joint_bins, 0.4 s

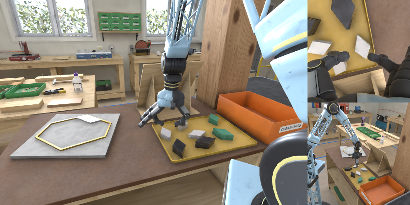R joints 42 29 -7 123 7 28 -77, 425 -399 943, 2 -1 -100, 92 39 1, 46, tips 0 -36 158, 30 125 157, 0 33 161, -30 125 157. Torso joints 544. Base. Camera 197 210 1329, 41 -82 -39, -89 -45 1

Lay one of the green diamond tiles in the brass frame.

181 132 143 118 114 133 53 77 128 128 128 128 128 128 128 128 128 128 128 128 128 128 128 128
